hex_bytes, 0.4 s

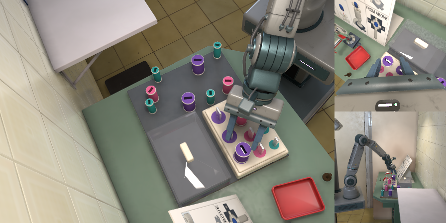R 79 716 242, -23 85 -48, -90 0 43, 51. Camera 874, -12 91 41, 99 13 0

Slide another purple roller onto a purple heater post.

75F94669E80D8067E689C
